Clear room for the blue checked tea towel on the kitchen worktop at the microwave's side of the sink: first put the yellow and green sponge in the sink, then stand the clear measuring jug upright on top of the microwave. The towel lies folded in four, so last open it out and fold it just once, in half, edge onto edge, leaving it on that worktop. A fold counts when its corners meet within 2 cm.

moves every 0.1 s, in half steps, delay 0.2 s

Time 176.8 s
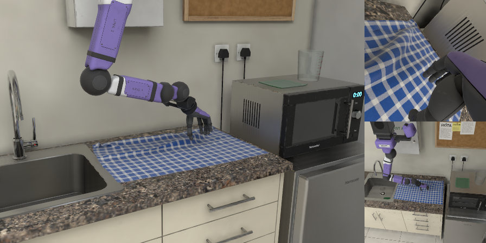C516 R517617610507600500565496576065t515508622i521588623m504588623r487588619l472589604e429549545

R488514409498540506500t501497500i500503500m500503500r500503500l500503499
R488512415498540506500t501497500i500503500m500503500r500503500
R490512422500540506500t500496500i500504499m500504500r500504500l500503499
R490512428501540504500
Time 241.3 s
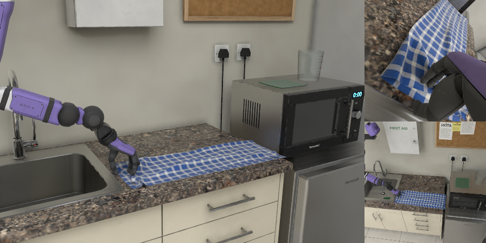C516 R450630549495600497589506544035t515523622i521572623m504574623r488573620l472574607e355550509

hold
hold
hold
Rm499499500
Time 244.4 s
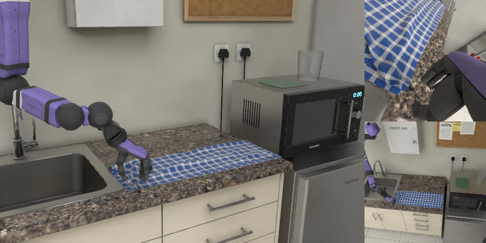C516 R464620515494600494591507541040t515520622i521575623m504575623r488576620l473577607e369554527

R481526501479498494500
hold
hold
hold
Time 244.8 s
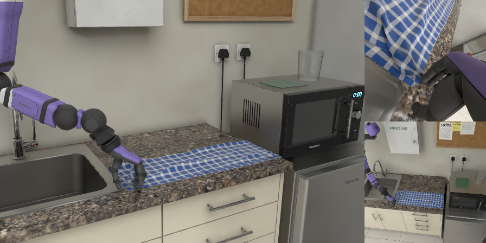C516 R459628516499597478590511541040t515520622i521575623m504575623r488576620l473577607e358551524

R498512501
R498522501
R498518499
R500508500
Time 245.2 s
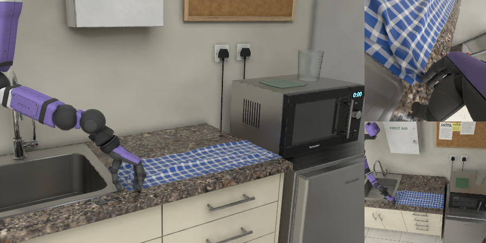C516 R459628515500597477591510541040t515520622i521575623m504575623r488576620l473577607e357551524

Ri500502501
hold
hold
R492506498i500504500
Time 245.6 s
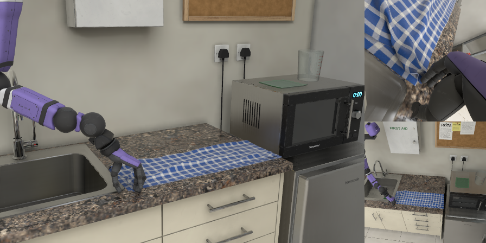C516 R459630516500597477591510541039t515520622i521573623m504575623r488576620l473577607e357551524

R487506496
R482506497i501504500
R480506496i501502500
R480506496
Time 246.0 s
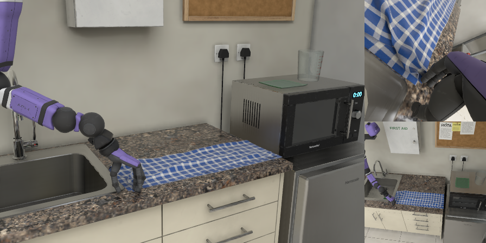C516 R458630516500597477591509541040t515520622i520575623m504575623r488576620l473577607e357551525

R480506496i501498500
Ri501496500
R490506499i501495500
R494506500i501494500
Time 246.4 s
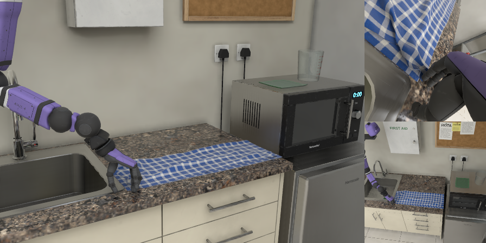C516 R455630515501597477591509541042t515520622i521580623m504575623r488576620l473577607e355550526

Ri501494500
Ri500494500
Ri500494500
R494504500
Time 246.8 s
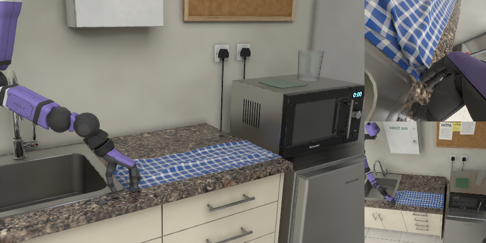C516 R455630515501597477591509541041t515520622i521577623m504575623r488576620l473577607e354550526

R494496498i500495499
R498484499
R507464498i500499500
R515450498i500503500
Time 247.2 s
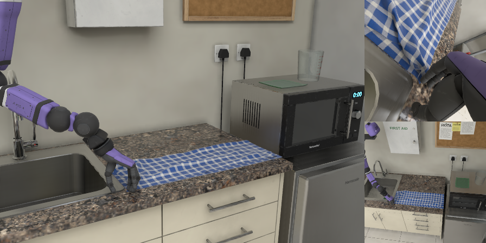C516 R454630515500597477591510541038t515520622i521572623m504575623r488576620l473577607e354550527

R518440497
R518442495i500503500
R512462495
R504486499
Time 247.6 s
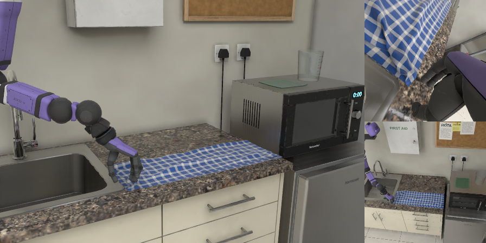C516 R457619514500597477591510541039t515520622i521574623m504575623r488576620l473577607e354550527

hold
hold
R535500521502498499500
R569502542506496495500
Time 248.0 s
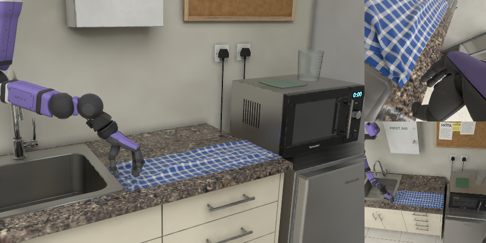C516 R458616514500597477591510541040t515520622i521575623m504575623r488576620l473577607e355550527

R593500551508496494500
R584502553510498495500
R587500551509502497500
R587500551509504497500
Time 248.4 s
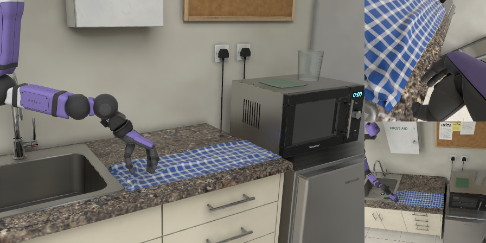C516 R471616522502598481590506543040t515520622i521575623m504575623r488576620l473577607e363553521

R589500552511506499500
R586500553511508499500
R589500552510510501500
R586502553510510501500
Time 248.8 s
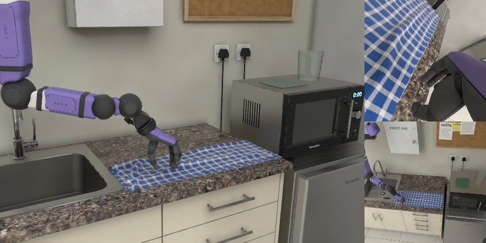C516 R489616533503599488591502541040t515520622i521575623m504575623r488576620l473577607e379555518

R589500552510512503500
R587500551509512505500
R589500552508514507500
R584500548508514507500
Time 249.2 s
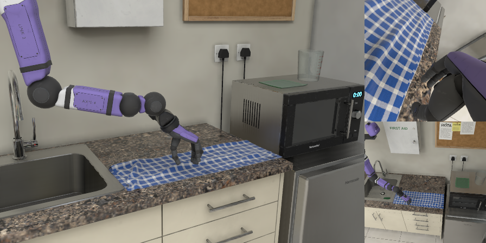C516 R507617544501600494594501534040t515520622i521575623m504575623r488576620l473577607e398554520

R553498533
R520498510
hold
R498500499500500500500
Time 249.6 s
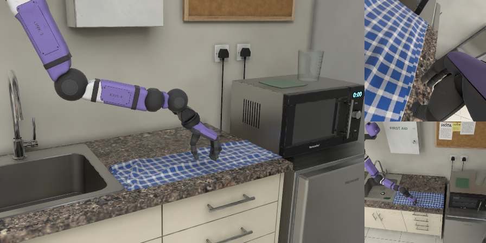C516 R521616552497600499596503527040t515520622i521575623m504575623r488576620l473577607e417550524

R500500500
B501499500
B506499500
B516500500
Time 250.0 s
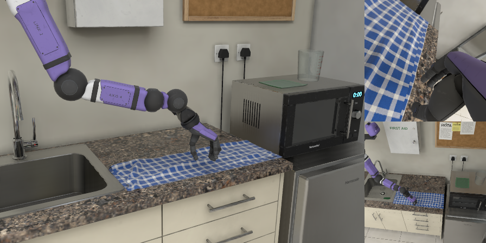C516 R521617552497600499596504527040t515520622i521575623m504575623r488576620l473577607e417549524

B527500500
B538499500
B548499500
B557500500
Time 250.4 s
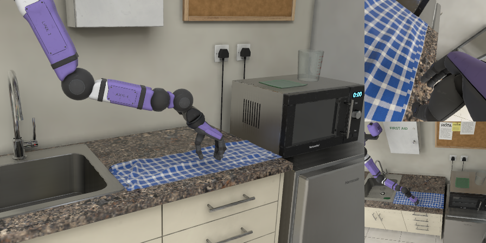C516 R527617555497600499596503527040t515520622i521575623m504575623r488576620l473577607e422550527

B563499500
B568499499
B570499499
B571499500
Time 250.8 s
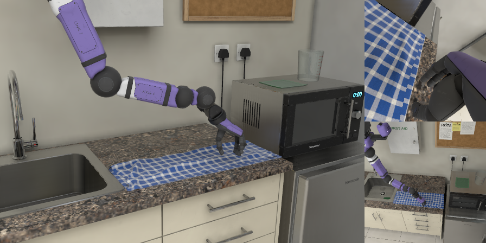C516 R548617567497600499596503527040t515520622i521575623m504575623r488576620l473577607e441550538

B570499500
B567499500
B561499500
B554499500
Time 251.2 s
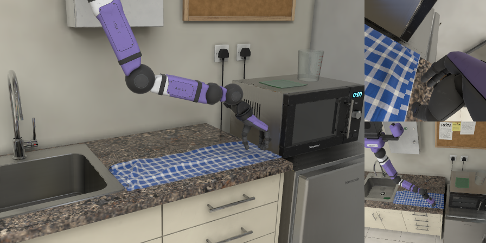C516 R573617581497600499596503527040t515520622i521575623m504575623r488576620l473577607e466550552

B546499500
B536500500
B525500500
B514500500
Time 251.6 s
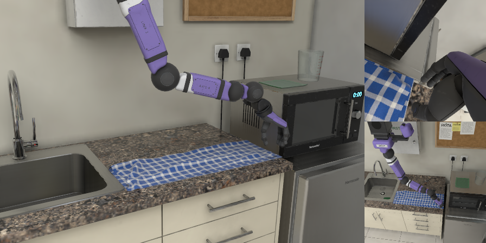C516 R592617591497600499596503527040t515520622i521575623m504575623r488576620l473577607e486549563

hold
hold
hold
hold
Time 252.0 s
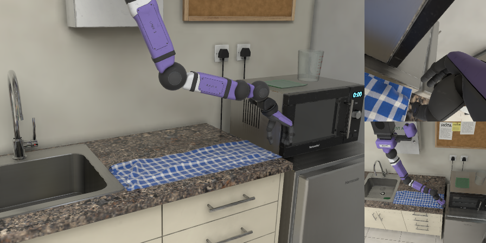C516 R596617594497600499596504527040t515520622i521575623m504575623r488576620l473577607e492549567

hold
R487514496495486494500t500499500i500501500m500501500l500501500
R476528491489474486500i500502500m500502500r500501500l500502500
R465540485486468483500
R468536488486466483500t500498500i500502500m500502500r500502500l500502500
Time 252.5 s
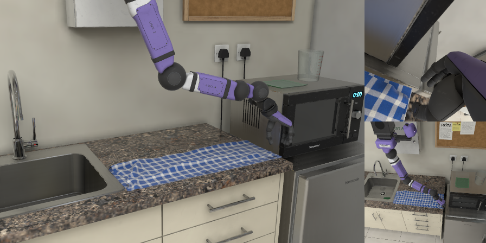C516 R596617594498600498595502530040t515520622i521575623m504575623r488576620l472577607e491550566

R469536486486466483500
R469534486488470484500
R480522492493480489500
R492508498
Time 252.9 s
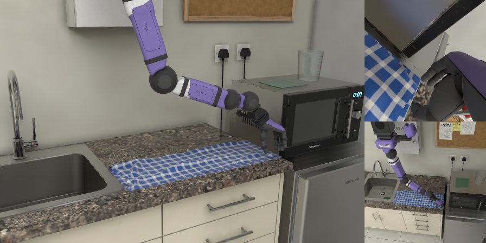C516 R590625591511599489586496551044t515518622i521577623m504577623r488577620l472579607e484552564

hold
hold
hold
hold
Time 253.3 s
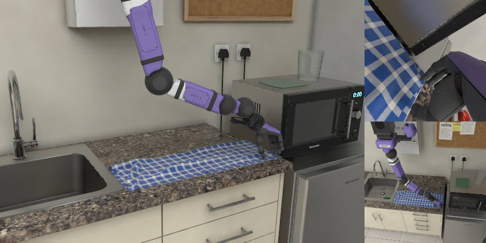C516 R587628590517598487581494559045t515518622i521578623m504578623r488578620l472580607e481553563

hold
R499500498
hold
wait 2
R501504502
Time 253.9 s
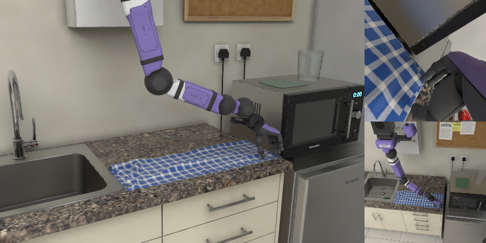C516 R587628589517598487581494559045t515518622i521578623m504578623r488578620l472580607e481553563

R503508503
R502512501
R498512499
R496514499
R498512499
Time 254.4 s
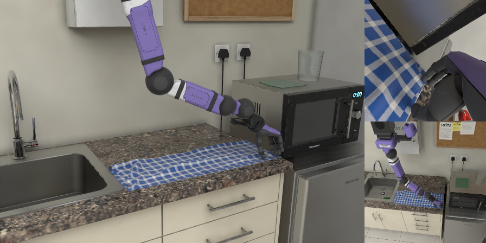C516 R587629590517598487581494559045t515518622i521578623m504578623r488578620l472580607e482553563

R499508498
hold
hold
Rt501500501
Rt501498501i500501500m500501500r500502500l500501500
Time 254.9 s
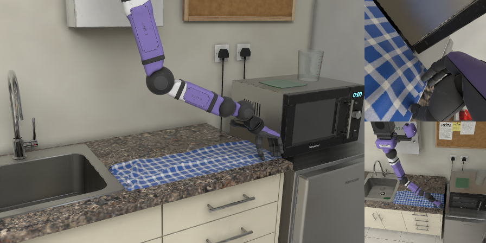C516 R587631590517598486581494559045t515518621i521578623m504578623r488578620l472580607e482553563

R498506499501502498500
R500506500501504498500t501496501i500503500m500503500r500503500l500503499
R502506501500504500500m500502500
R502506499500504500500t501495501i500503500m500503500r500503500l500503499
R502506499500504500500t501495501
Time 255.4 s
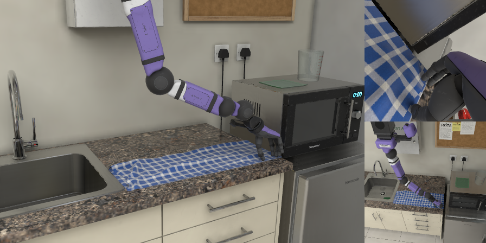C516 R587630590517598486582494557048t515516622i521579623m504580623r488580620l472582606e482553564

R500508500500504500500t501494500i500503500m500503500r500503500l500502499
R500508500499504502500t501494500
R500508500500504500500t501494500i500503500m500503500r500503500l500503499
R501506498500504500500t501494500
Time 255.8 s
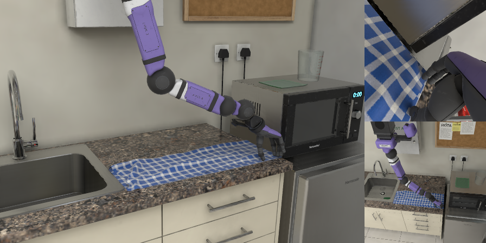C516 R588630590516598485584495555055t515512622i521582623m504582623r487583620l472584606e483553564

R501506498500504500500
hold
Ri500497500m500499500r500498500l500498501
Rt501508500i500493500m500497499r500493500l500493502
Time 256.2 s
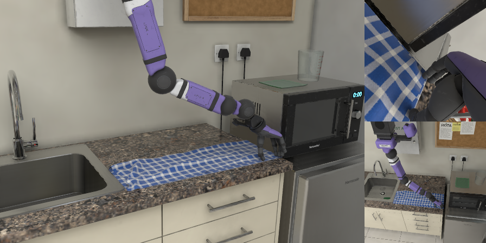C516 R589631590515598484585496552061t515508621i521585623m504585623r487585620l472587605e483552565

Rt501518499i499489500m500494499
R496504499t502522498i499488500m500494499r500495500
R498496499t502514499i500493500m500495500r500495500l500496501
R500486500502500501500t501503500m500496500r500494500l500495501
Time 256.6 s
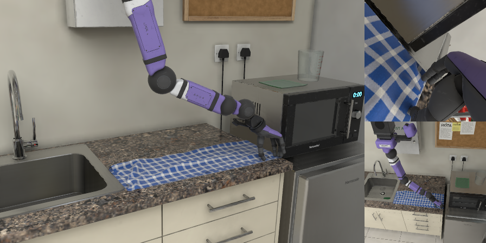C516 R589631590515598484585496552047t514517621i521576623m504581622r487579620l472580607e483552565

R507472498505502506500t500496501r500494500l500494501
R516462496506504508500t499495501m500497501r500494500l500494500
R523456492509504511500t499487501i500512500m500507501r500510500l500509498
R523458492509504513500t499487501i500514500m500509501r500513500l500513497
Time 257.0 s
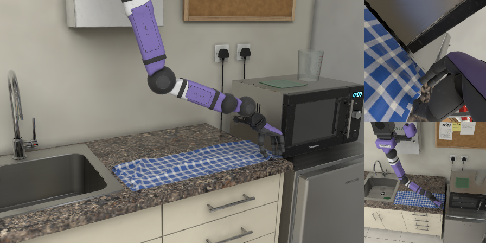C516 R589627590512598486586497552035t516524621i521571623m504576622r487573620l472574608e483552564

R516472494505504510500l501510498
Rr500505499
Ri500501500
hold
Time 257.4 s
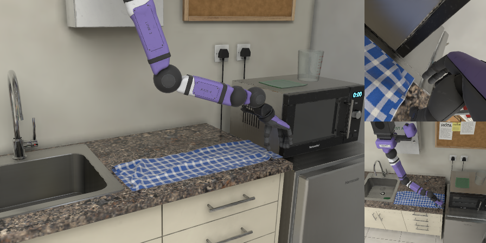C516 R593620589505599490587500549058t515511622i521584623m504584623r487584620l473585605e488551564

hold
R493508502493500502500
R484518506486500506500
R476524510481498509500
R477526508478498510500
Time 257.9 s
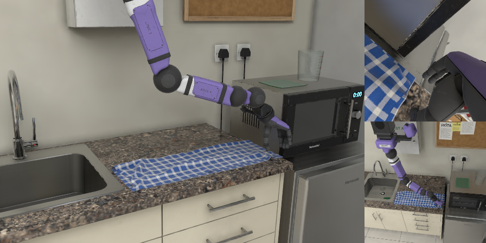C516 R592621589505599489587501549059t515510622i521585623m504584623r487585619l473584605e488551564

R484522506483498507500
R493514502
R499510498
R500508500
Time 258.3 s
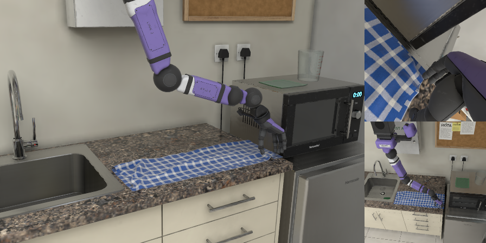C516 R588626590499597476586513549059t515510622i521585623m504584623r487585619l473584605e488551567

R500508500
R500506500
R502506501
R506504502
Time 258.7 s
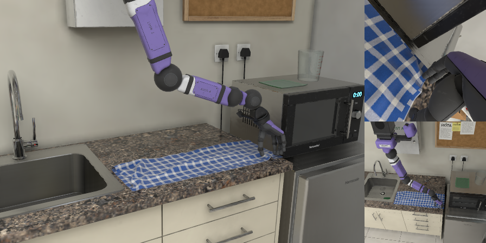C516 R588627590498597475586514549059t515510622i521585623m504584623r487585619l473584605e489551567

hold
hold
hold
R500502500
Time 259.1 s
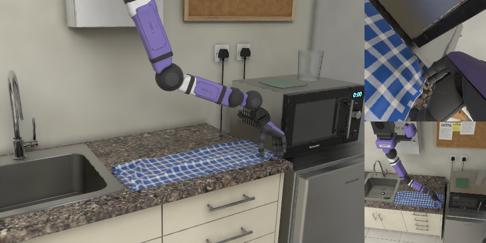C516 R588628590498597475586514549059t515510622i521585623m504584623r487585619l473584605e490550568

R502504501
hold
hold
R500494500
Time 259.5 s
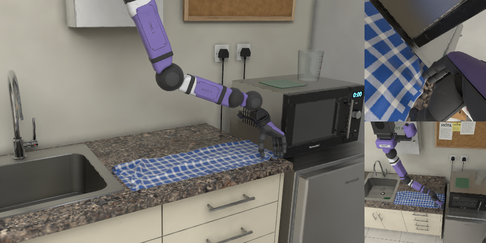C516 R589629590498597475586514549059t515510622i521585623m504584623r487585619l473584605e490550568

R502486501
R509474497
R517466491
R530460484
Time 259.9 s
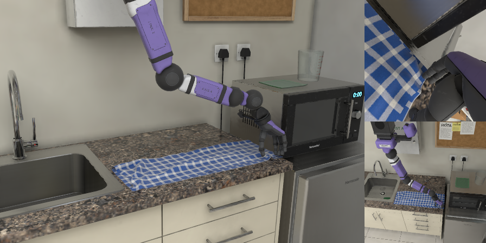C516 R589627590498597476586514549059t515510622i521585623m504584623r487585619l473584605e490550568

R533464481
R525476487
hold
hold
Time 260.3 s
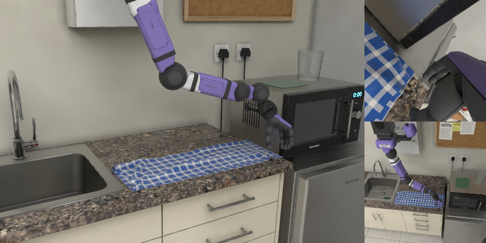C516 R595620587498597476586514549059t515510622i521585623m504584623r487585619l473584605e493549567

hold
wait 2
R501502511505506497500t501504499i500498500m500499499r500498500l499500500
R502506520511514497500t501514498i500493500m500496499r500495500l499497501
R501510525514516496500t500504500i500495500m500495500l499501500
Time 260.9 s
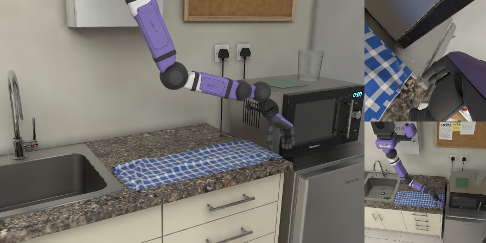C516 R595619587498597476586514549059t515511622i521585623m504584623r487585619l473584605e494549567

R501508523514516496500t501510499i500494500m500496500r500495500l500496501
R499510525514516496500t500496501i500497500l500501500
R501510523516516496500t500498500i500495500m500495500r500495500l500495501
R501510523516516496500t499497501r500496500l500499500
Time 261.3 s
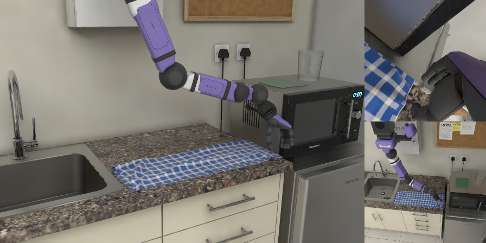C516 R595621592499599485591507540044t516520621i521578623m504580623r487580619l472582606e493549568

R502510521514514496500t500501500i500495500m500495500r500495500l500494501
R502512515509508497500t500503500i500496500m500495500r500495500l500493501
R501516504t500504500i500495500m500495500r500495500l500491501
R500520500t500504500i500496500m500495500r500496500
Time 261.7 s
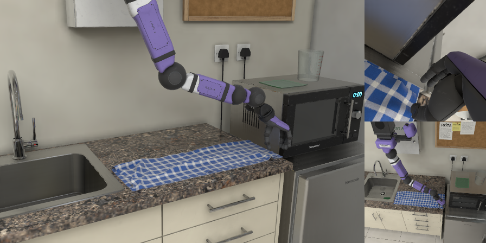C516 R596623597501600495595501531041t515518622i521573623m504574623r487574619l472578607e492549568

R500522500t500504500
R500520500t500505500
R500518500t500505500
R498518499t500508498i500496499m500498499
